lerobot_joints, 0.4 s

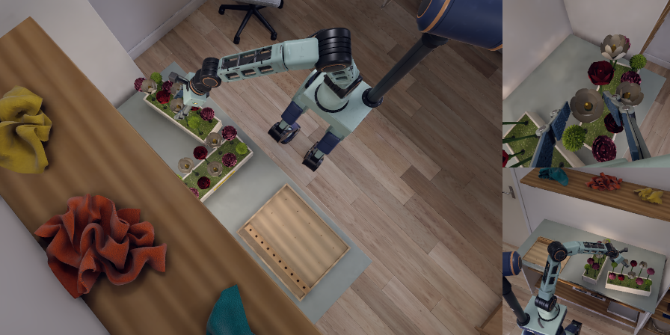R joints 7 23 -39 98 24 30 -13, 517 -409 268, 41 -41 -82, -70 -71 0, 70. Torso joints 302. Base. Camera 647 80 1260, -13 -12 -98, -66 75 0
{"j1.pos": 7.4, "j2.pos": 22.9, "j3.pos": -39.4, "j4.pos": 98.4, "j5.pos": 23.8, "j6.pos": 29.6, "j7.pos": -12.8, "grip.pos": 51, "t1.pos": 302.1, "forward.pos": 0.0, "left.pos": 0.0, "turn_left.pos": 0.0}

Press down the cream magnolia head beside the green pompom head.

{"j1.pos": 7.4, "j2.pos": 22.9, "j3.pos": -39.4, "j4.pos": 98.4, "j5.pos": 23.8, "j6.pos": 29.6, "j7.pos": -12.8, "grip.pos": 34, "t1.pos": 302.1, "forward.pos": 0.0, "left.pos": 0.0, "turn_left.pos": 0.0}
